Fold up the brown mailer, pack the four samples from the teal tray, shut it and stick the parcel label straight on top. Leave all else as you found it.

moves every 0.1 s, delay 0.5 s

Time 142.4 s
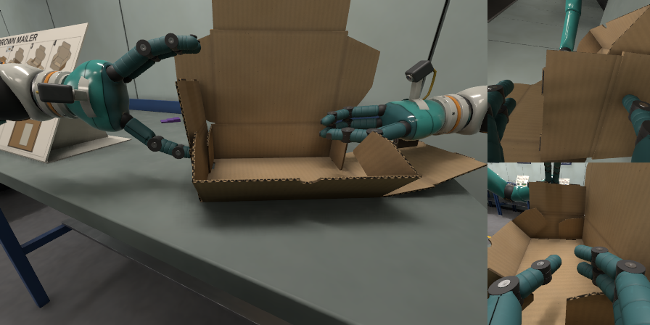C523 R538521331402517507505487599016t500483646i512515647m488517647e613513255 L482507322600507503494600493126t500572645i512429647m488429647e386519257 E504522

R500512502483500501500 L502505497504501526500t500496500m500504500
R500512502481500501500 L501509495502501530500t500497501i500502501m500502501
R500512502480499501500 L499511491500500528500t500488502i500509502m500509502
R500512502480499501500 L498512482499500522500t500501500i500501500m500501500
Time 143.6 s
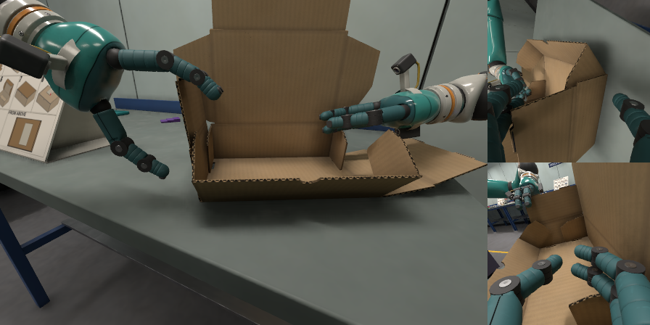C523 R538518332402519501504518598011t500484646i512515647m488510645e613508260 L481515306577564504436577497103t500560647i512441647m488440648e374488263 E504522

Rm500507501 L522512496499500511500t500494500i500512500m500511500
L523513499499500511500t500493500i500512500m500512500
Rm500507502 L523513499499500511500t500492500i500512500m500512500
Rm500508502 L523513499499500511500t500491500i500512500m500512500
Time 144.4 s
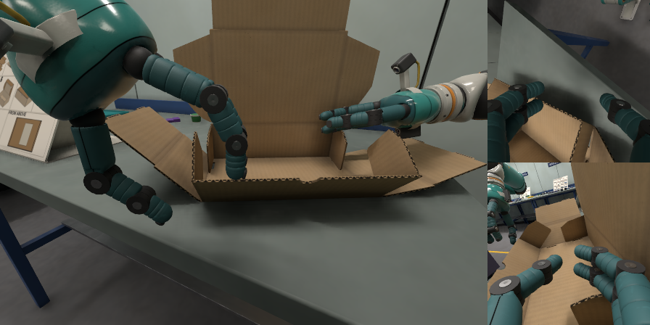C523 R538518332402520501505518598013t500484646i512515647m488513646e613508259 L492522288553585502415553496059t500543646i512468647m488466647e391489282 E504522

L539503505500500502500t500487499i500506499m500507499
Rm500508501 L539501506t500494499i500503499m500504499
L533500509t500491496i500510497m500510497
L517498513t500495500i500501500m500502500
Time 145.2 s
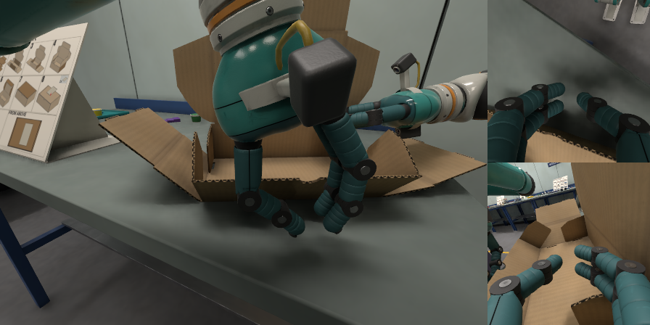C523 R538518332402520501505518598014t500484646i512515647m488514647e613508259 L521529290534594501406534496008t500516644i512490646m488490646e428490298 E504522

L500496520i500499501
L499499520
L499501518m500498501
L499502512m500498501
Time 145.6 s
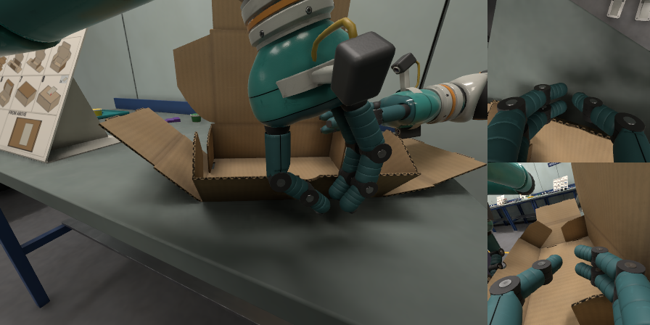C523 R538518332402520501505518598014t500484646i512515647m488515647e613508259 L522526296535594501406535496005t500512645i512490646m488490646e429488299 E504522

hold
hold
Rt500498500i500503500m500510501
Rt500493500i500507500m500516501
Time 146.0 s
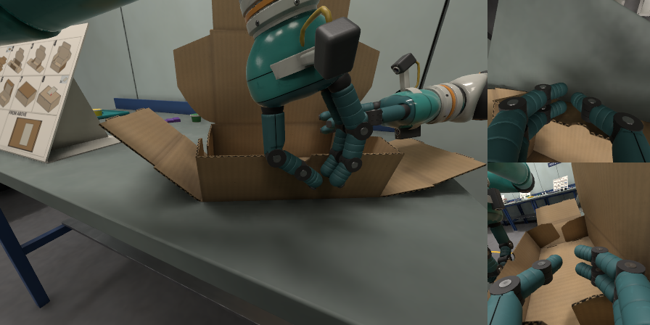C523 R538518332402520501505518598014t500484646i512515647m488515647e613508259 L522524303535594502406535496004t500511645i512490647m488490646e429487300 E504522

Ri500507500m500517501
Rm500517501
Rm500516501
R502517503m500516501
Rt500498500i500502500m500518501 L501502503m500501500
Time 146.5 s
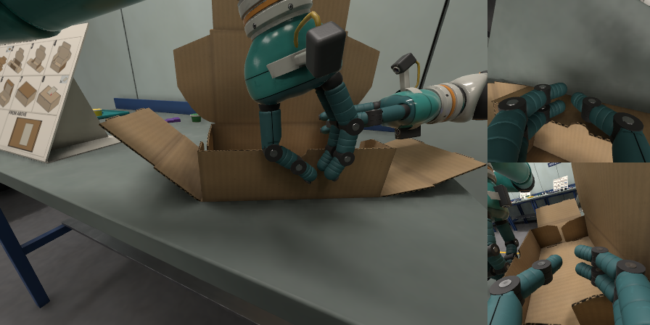C523 R538518332402520501505518598016t500483646i512516647m488516646e613508259 L521524304535594502406535496005t500511645i512490647m488489647e428487300 E504522

Rt500493500i500507500m500524500
Rm500524499
Rm500523499
hold
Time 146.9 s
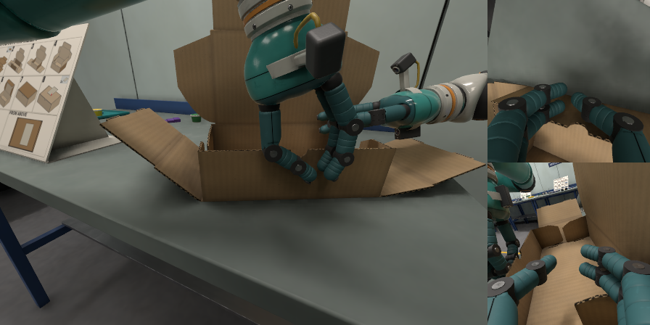C523 R537518331402519501505518598027t500477646i512522647m488520646e613508259 L521524304535594502406535496005t500511645i512490647m488488647e428487300 E504522

hold
R503518502m500512500
R503518498495500502500m500509500
R503518492498500502500m500506501
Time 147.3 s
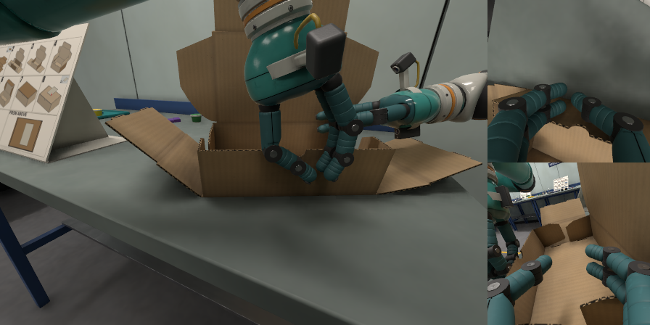C523 R537518332402519501505518598043t500471646i512528647m488532646e613508259 L521524304535594502406535496004t500511645i512490647m488490647e429487300 E504522

R503519491502500502500m500503501 L501501503
R503520494504500502500m500498501 L501501504
R502520495505500502500m500493500e500510491 L500501504
R502519496506501502500m500489500 Lm500499500
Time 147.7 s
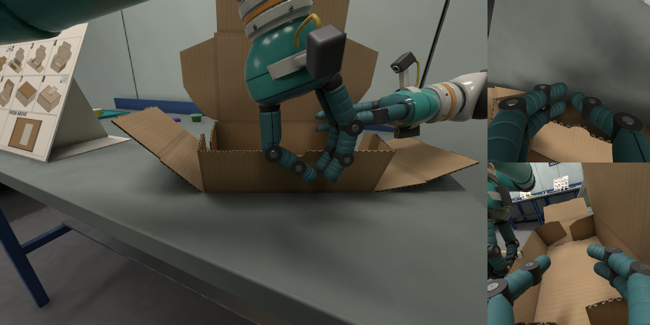C523 R537518331402519501504516599047t500470646i512529647m488539646e613508259 L521524304535594502406535496004t500511645i512490647m488490647e429487299 E504522

R503519497506501502500m500487500
R502518497506501502500t500502500i500498500m500498500 L501501501
R501519498504501502500m500494500
R500519499503500502500t500503500i500496500m500492500
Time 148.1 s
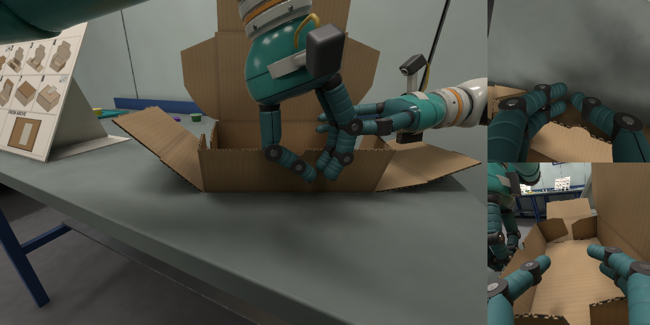C523 R537520329402519503503501600049t500470646i512529647m488544647e614511256 L521524305535594502406535496004t500511645i512490647m488490647e429486299 E504522

R500519500t500502500m500488500
R500519500t500504499i500497499m500498499
Rt500515495i500489497m500492497
R499518499504500503500t500524491i500481495m500485496
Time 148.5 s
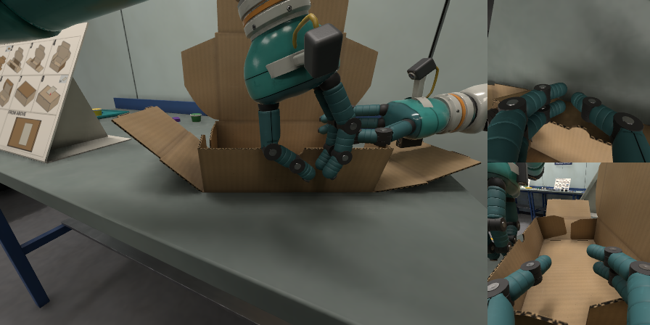C523 R538521329402518506504491599043t500472646i512528647m488537647e614512254 L521524305535594502406535496005t500511645i512490647m488489647e429486299 E504522

Rt500522490i500481494m500482495
Rt500509496i500489497m500487497
Rt500494503i500501501m500495500
Rt500487506i500506503m500501502
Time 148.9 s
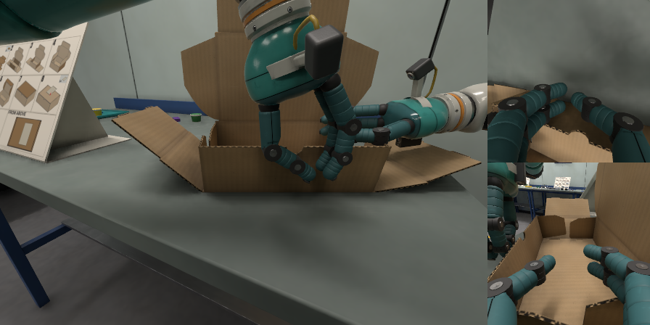C523 R538521329402519505504491600028t500481644i512522646m488529646e614512255 L521524305535594502406535496005t500511645i512490647m488489647e429487299 E504522

Rt500486506i500508503m500504502
Rt500488505i500508503m500504502
Rt500490503i500506501m500504501
Rt500492502i500505501m500504501
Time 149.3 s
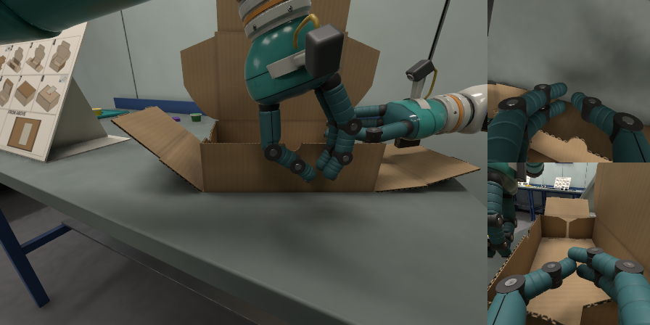C523 R538521330402518506504489599000t500497638i512508643m488516643e614512255 L521524305535594502406535496005t500511645i512490647m488489647e429486299 E504522

R500517498m500504501
hold
hold
Rt500496501
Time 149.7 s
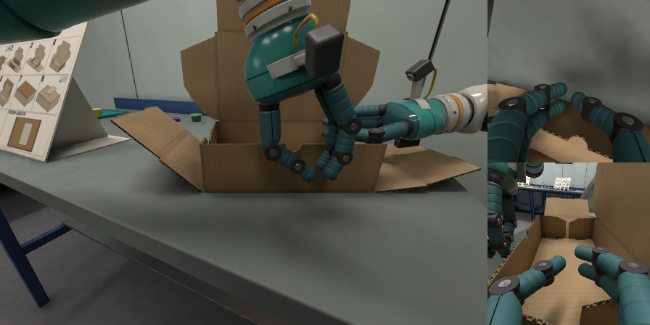C523 R538521330402518505504489599015t500486643i512516645m488519645e614512255 L521524305535594502406535496005t500511645i512490647m488489647e429486299 E504522

Ri500501501
hold
Ri500501500m500502500
Ri500501500
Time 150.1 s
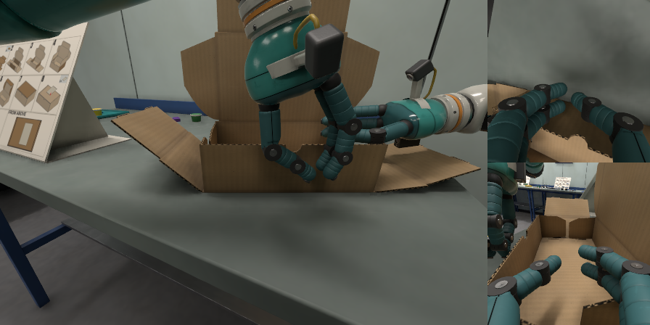C523 R538521330402518505504489599021t500482644i512519646m488522646e614512255 L521524305535594502406535496005t500511645i512490647m488489647e429486299 E504522

Rt500499500 Lm500501500
hold
hold
R500512501492501503500t500501500i500499500m500499501
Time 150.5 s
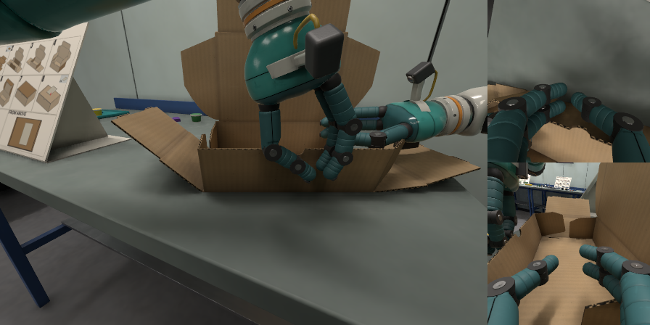C523 R538522329402518506503486599026t500479645i512520647m488524646e614513254 L521524305535594502406535496005t500511645i512490647m488489647e429486299 E504522

R500510502486501503500t500502499m500498500
R501508503483500503500
R501508503482500502500t500497501i500502500m500498500 L500502501500501500500
R501508503482500502500t500497501m500498501 L499505494500503500500
R501508502482499502500 L498508486500505500500
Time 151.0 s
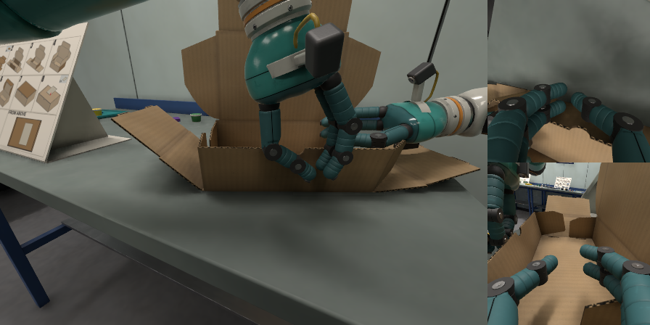C523 R538522329402518506503486599027t500479645i512521647m488524646e614513254 L521524305535594502406535496004t500511645i512490647m488490647e429486299 E504522

R500509502481499502500 L497506481
R500509502481500502500m500501500 L496500480
R500511501486500502500m500503500 L494483486499501501500
L492468495499504501500t500504501i500496500m500496500e496478504
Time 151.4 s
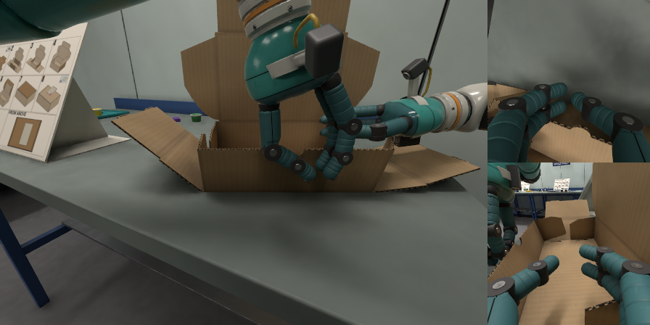C523 R538520330402518504505503600026t500479645i512521646m488521646e613511257 L521524304535594501406535497004t500511645i512490647m488490647e428487299 E504522

L494470504502517503500t500509501i500491500m500491500
Rm500505501 L497483510504531505500t500503500i500497500m500497500
R500514499m500505501 L500492514505538506500t500508500i500491500m500491500
Rm500506501 L501496515505540505500t500502500i500497500m500497500
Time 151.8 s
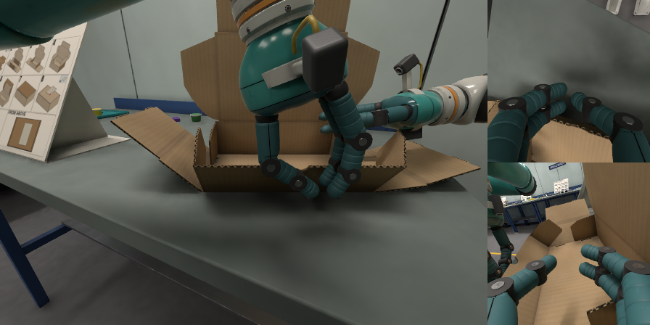C523 R538518331402518501505522597026t500477645i512522647m488519647e613508259 L519525296535594500406535501004t500511645i512490647m488490647e427487299 E504522

L502497515504541505500t500510500i500490500m500490500
Rm500506500 L502498514503541504500t500502500i500498500m500498500
L502499514502542503500t500509500i500491500m500491500
Rm500506500 L501499515501542502500t500502500i500497500m500497500
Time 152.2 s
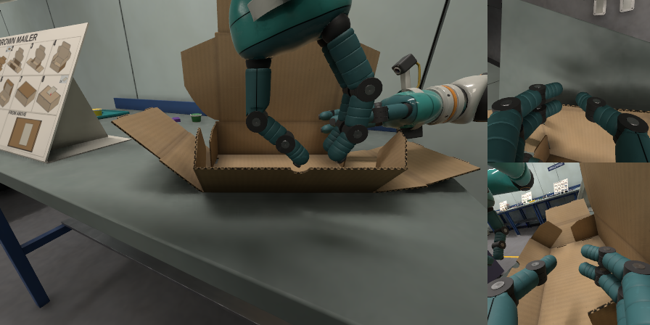C523 R538518331402517501505523597027t500477645i512522647m488519646e613508259 L517514297529596494410529532016t500517646i512484647m488484647e429478301 E504522

R500514500 L502498515500543502500t500510500i500490500m500490500e522483501
L502500514500541502500t500516500i500484500m500484500e521480500
Rm500507501 L502511510500527501500t500523500i500477500m500477500e513494500
L501526505t500520499i500480499m500480499e504511500
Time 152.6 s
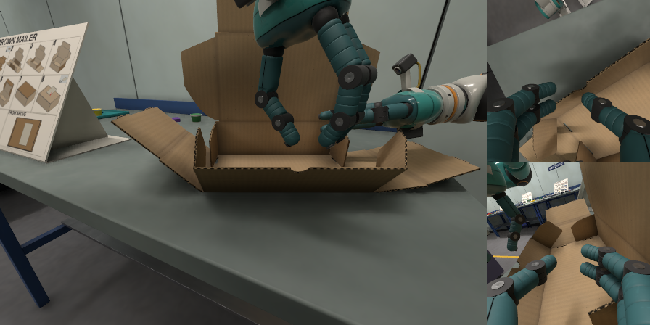C523 R538518331402517501505523597027t500477645i512522647m488521646e613508259 L517512304513598484450521584032t500525646i512476647m488476647e438475302 E504522

L500533503t500512499e498518499
L500531504
L501525507
Rm500507501 L501517512i500499500m500499500
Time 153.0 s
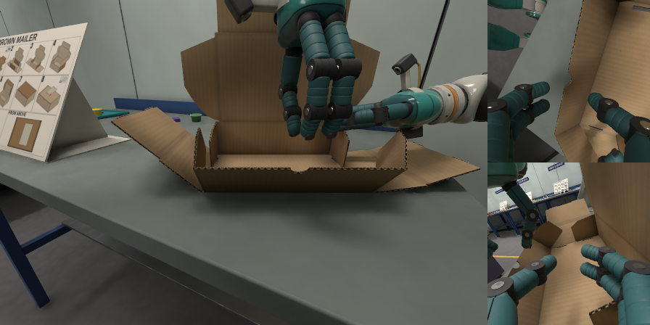C523 R538518331402517501505523597027t500477645i512522647m488521646e613509259 L518512309501598479497521598057t500538646i512464647m488464647e447470302 E504522

L500506516
L500498517
L501494518
L501494519
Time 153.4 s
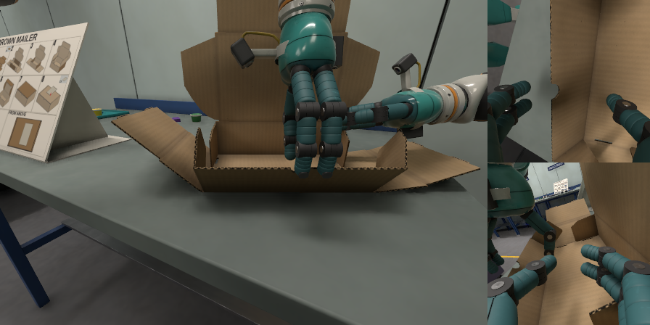C523 R538518331402518501505523597028t500477645i512522647m488521646e613509259 L518525310500598479501521598088t500554645i512448646m488448646e447476302 E504522

L500496520
L500500519m500502501
L500508516m500503501
L500516511
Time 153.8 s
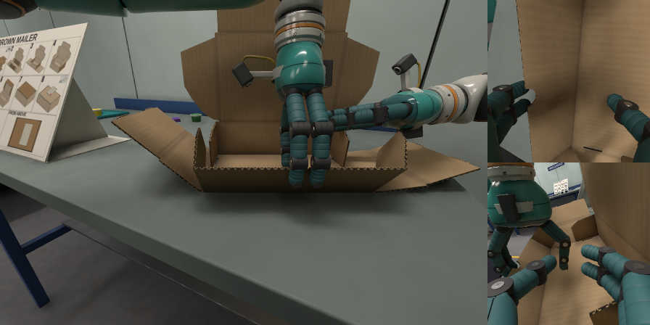C523 R538518331402518501505523597028t500477645i512522647m488522647e613508259 L518526316500598479501521598090t500554645i512447646m488447646e449476302 E504522

L501519507i500502501m500504501
L501519505
L500518504i500502501m500505501
L500517503m500506501
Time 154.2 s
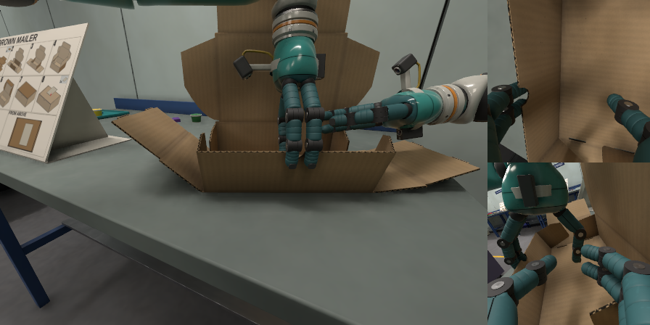C523 R538518331402517501505523597028t500477645i512522647m488522647e613508259 L518524323500598479501521598092t500554645i512446646m488444646e452475301 E504522

Rm500505501 L499517502
Lt500504501
Rm500503500 L499516501m500506501
Rm500502500 Lt500506502i500501500
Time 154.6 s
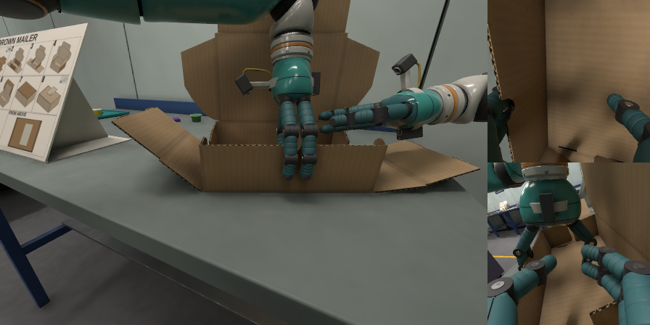C523 R538518331402518501505523597028t500477645i512522647m488523647e613509259 L518531326500598480501520598090t500553645i512447647m488445646e453478301 E504522

Lm500506501
R501508502m500502500 Lt500507502
R501500502 Lt500508501
R504490502m500501500e504493501 Lt500509501
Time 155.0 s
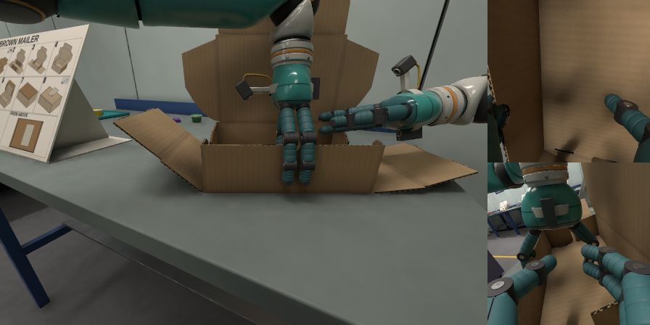C523 R538518331402517501505523597029t500477645i512522647m488524647e613509259 L518531326501599483501517599087t500551644i512447647m488446646e453478301 E504522

R510481502496499501500t500503500i500497500m500497500 Lt500510500
R520482500497497496500i500496500m500495500 Lt500512500
R530490497496495491500t500504500i500495500m500491500
R537501495495494486500t500504500i500495500m500494500 Lt500513499
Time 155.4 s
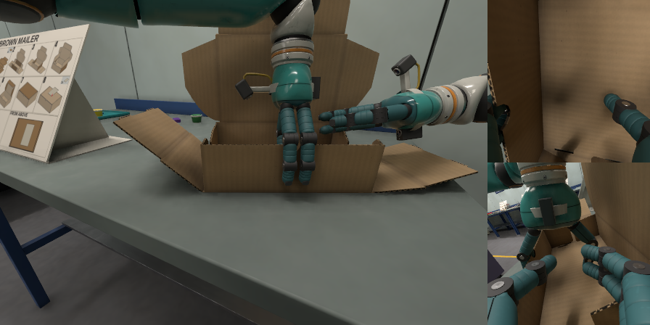C523 R538518331402518500505524597029t500477645i512522647m488524647e613508259 L518531326501599484501516599085t500550646i512447647m488447647e452478302 E504522

R538511494494492483500t500504500i500495500m500494499 Lt500514499i500500499
R532522495495493486500t500504500i500495500m500494499 Lt500515499
R523531498497496491500t500504500i500495500m500494500 Lt500515499i500499500
R514536500498498495500t500502500i500499500m500498500 Lt500516498
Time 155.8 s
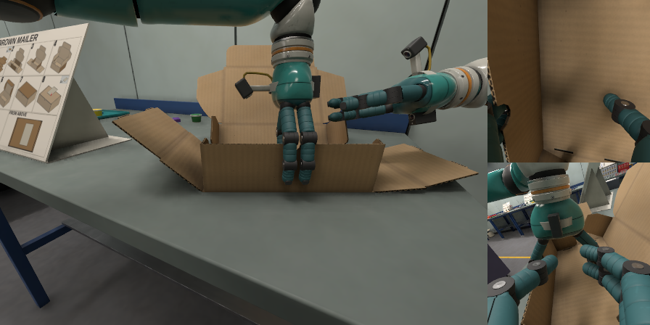C523 R544511330403522497503528596024t500480645i512519647m488522647e617501260 L518531326500599484501516599085t500550646i512447647m488447647e452478301 E504522

R506536502t500506498i500495498m500496498 Lm500503500
R495527502t500502500i500498500m500498500e496508501 Lt500517498
R484514502t500504499i500496499m500496499
R479505503t500510496i500492497m500491497 Lt500518499
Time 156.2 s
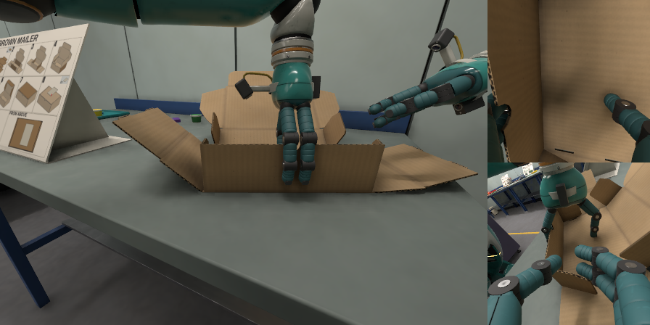C523 R560519326410542485501535594011t500485645i512513647m488513646e619495261 L518531326500599484501516599086t500550646i512447646m488448647e452478301 E504522

R479504503t500514493i500489495m500488495 Lt500516499m500501501
R481503502t500496502i500503502m500503502 Lt500513499
R482502502i500506503 Lt500509499
R483501502 Lt500505500m500501500
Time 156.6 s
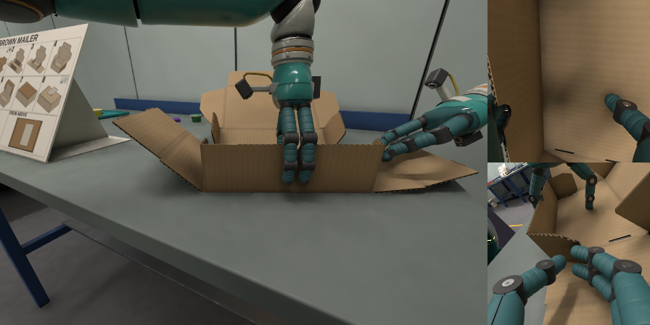C523 R560529326411543484501536593005t500489645i512510646m488510646e617498262 L518531326500599484501516599087t500552645i512447647m488449647e452478301 E504522

R486501503i500503501 Lt500494501i500502500
R500499502t500498501 Lt500485502i500505500m500504500
R516496502 Lt500479502i500508500m500508500
R523490503 Lt500478502i500508500m500509500
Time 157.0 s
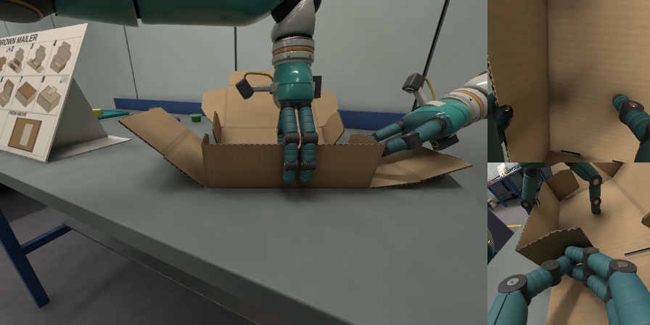C523 R550530326411543484501535594000t500491644i512508646m488508646e615500263 L519531326501599485501515599099t500564644i512447647m488448647e452478301 E504522

R521483503 Lt500483502i500503500m500506500
R513472505 Li500502500m500504500
R506463509t500497500i500503500m500504500e502480507
R496464516496504502500t500494500i500506500m500507500e497482511 Lt500486501i500500501
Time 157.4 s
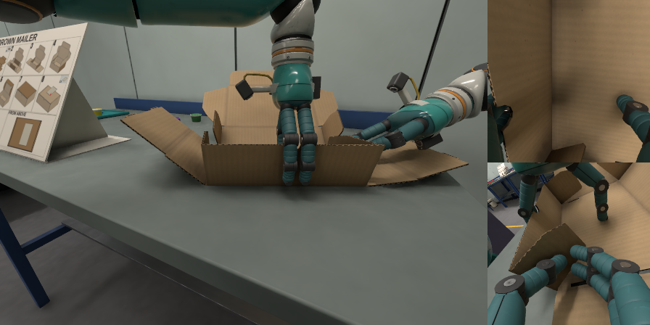C523 R548529326411543484501535594005t500489645i512510647m488510647e615500262 L519531327501599485502515599097t500563644i512450647m488449647e452478301 E504522

R488469523492509503500t500498500i500503500m500503500 Li500499500m500502501
R481478528489513504500t500491500i500509500m500509500 Lt500487502m500501501
R478484531488516505500t500497500i500503500m500503500 Lt500488502
R477488531488517505500t500490500i500510500m500510500 Li500499500m500501500
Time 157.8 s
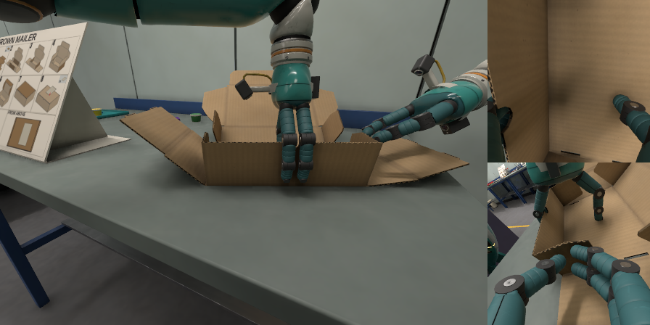C523 R555517328411543484501535594007t500487646i512511647m488511647e617494264 L518532327501599485502515599089t500561644i512455647m488454646e452478301 E504522

R478488530488516505500t500486500i500515500m500515500 Lt500488502
R485493520492510504500 Li500499500m500501500
hold
R500501502500502500500 Lt500489502i500499500
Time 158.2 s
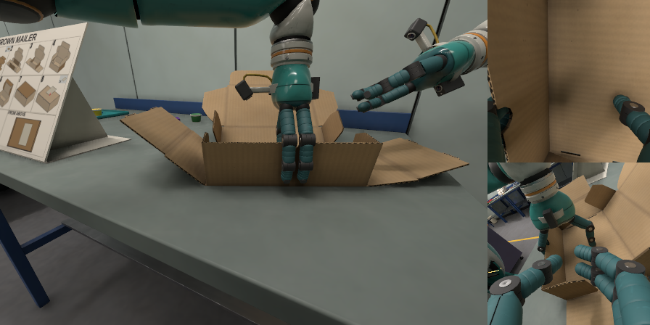C523 R550507338408538493513547587020t500481646i512517647m488518647e613490269 L518532327501599485502515599090t500561643i512454647m488453647e452478301 E504522

hold
R500501501500500500500
hold
hold
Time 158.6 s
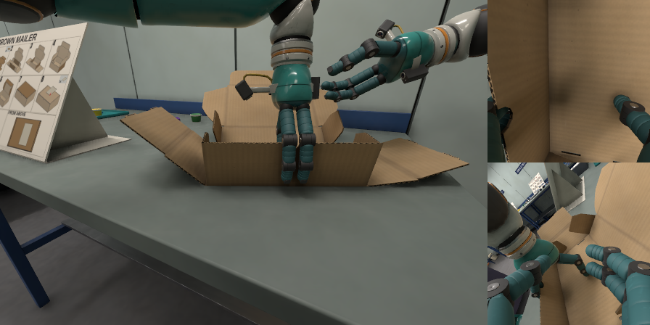C523 R542502348405532506525559577047t500467646i512531647m488531647e609490272 L519532327501599485502515599090t500561643i512454647m488453646e452478301 E504522

hold
hold
hold
R500501500
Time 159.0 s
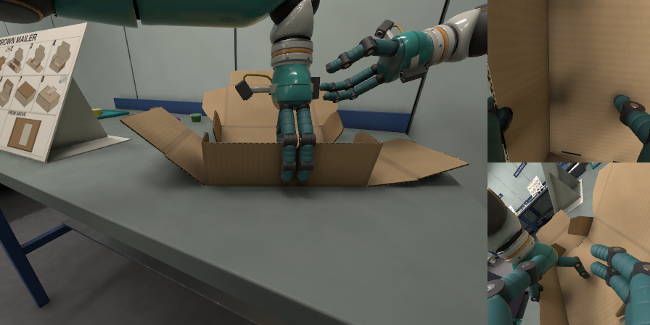C523 R542502348406532507525559577050t500466646i512533647m488533647e610491272 L518532327501599485502514599091t500561643i512453647m488453646e452478301 E504522

hold
R500501501
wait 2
L498512494m500501500
L498510493i500499500m500499500
L498510493i500498500
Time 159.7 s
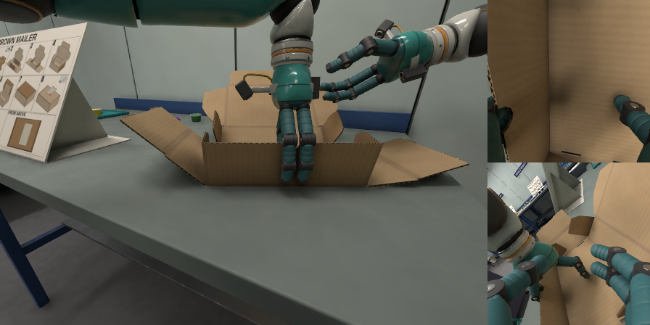C523 R542502348406532507525559577050t500466646i512533647m488533647e610491271 L518532327501599486502514599091t500561643i512453647m488453646e452478301 E504522

Lm500499500
Lt500485502m500499500
Lt500482503
Lt500480503
Lt500484503m500501501
Lt500485502i500503500m500505500
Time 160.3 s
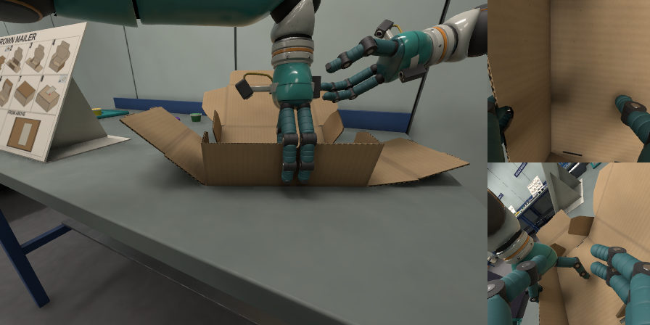C523 R542502348406532506525559577050t500466646i512533647m488533647e610491271 L518531326501599485502515599094t500563643i512452647m488451646e452478301 E504522

Lt500482501i500507500m500508500
R500502503499501500500 Lt500477501i500511500m500512500
R500509514497504503500 L498512497t500468499i500516499m500517499
R499517526494508505500 L498512499t500469499
R499521532492511506500 L499513502t500477499i500511499m500511499
R499520531493511507500t500496500i500504500m500504500 L499512504i500511499m500511499
R499518521497508506500t500494500i500506500m500505500 Lt500499501i500509499m500509499
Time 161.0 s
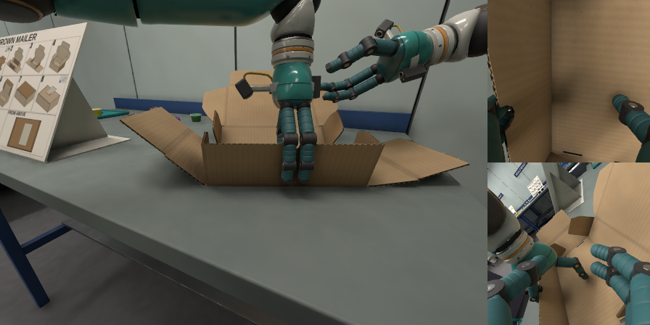C523 R542502348406532507525559577050t500466646i512533647m488533647e610491272 L518531326501599485501515599086t500559644i512456647m488454646e452478301 E504522

R498514510502505505500t500497500i500503500m500503500 Lt500503502i500507500m500507500
R499509499506502503500t500491500i500509500m500509500 Lt500505502i500505500m500506500
R499506490509499501500t500496500i500504500m500504500 Lt500507502m500505500
R499504485512497500500t500489500i500511500m500512500e514509486 Lt500508502i500504499m500505500
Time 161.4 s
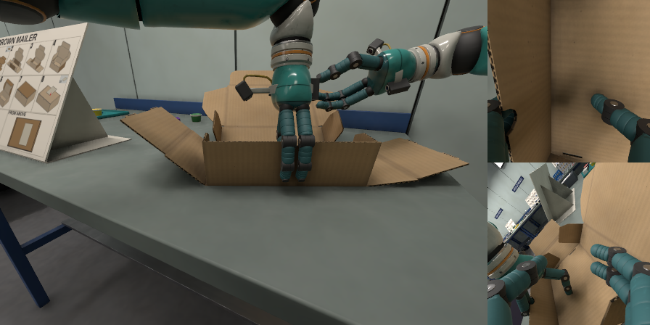C523 R541508359405526516530567568051t500466646i512533647m488533647e602495276 L518532327500598482501518598051t500530643i512462647m488462646e454478301 E504522

R499504482513496499500t500496500i500504500m500506500 Lm500504500
R500505480513494497500t500490500i500511500m500515499 Lt500508503i500504500
R501506479514493496500t500496500i500504500m500510499 Lt500509503i500504500
R502507478515493497500t500489500i500511500m500518498 Lm500504500
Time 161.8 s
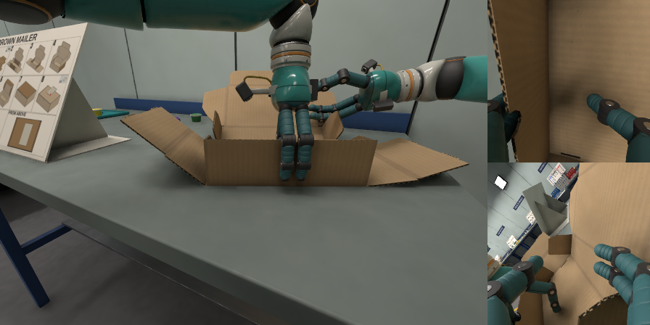C523 R541513361404519522529566569065t500458646i512541647m488540647e602500274 L518532328500598481501519598051t500529643i512461647m488461646e454478301 E504522

R502507478515493497500t500496500i500504500m500509499 L498511501i500504500
R503509480515492498500t500489500i500510500m500514498
R504510481516491499500t500496499i500503499m500505499
R504511482516491500500t500489499i500510499m500511498
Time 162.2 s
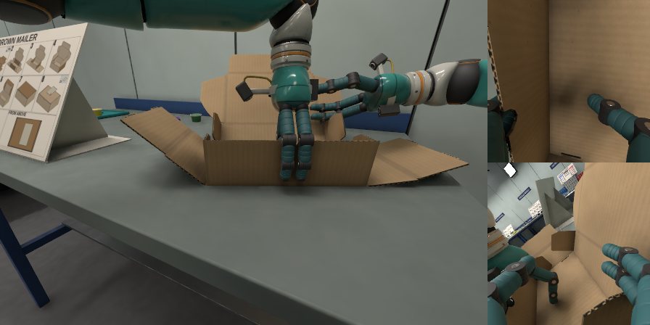C523 R540512353403518519525548584084t500449646i512550647m488551647e607502269 L518532328500598481501519598053t500530643i512460647m488460647e454478301 E504522

R504510483515492500500t500489500i500512500m500512499
R503507490509495500500t500491500m500511499
R501504497503498500500t500495500i500507500m500506500
Rt500497500m500500501
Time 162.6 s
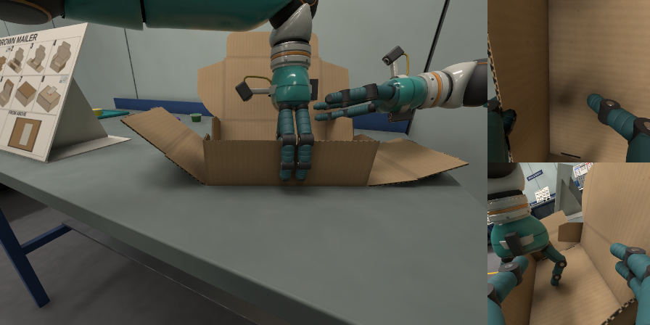C523 R541514343402518511515521597108t500439646i512559647m488568645e610506264 L518532328501598481501519598053t500530643i512460647m488460647e454478301 E504522

Rm500496503
Rm500493503
Rm500492504
Rm500492503
